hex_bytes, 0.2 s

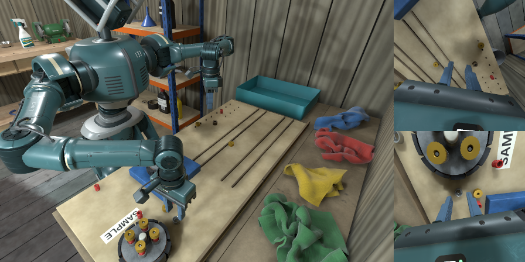R -64 509 364, 0 100 1, -83 0 57, 34. L 47 402 795, -1 100 -1, -8 1 100, 28. Base. Camera 567, -1 56 83, 100 1 0

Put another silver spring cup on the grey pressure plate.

800800800800800800B1E7FE80A7FA800800800BE7800800800
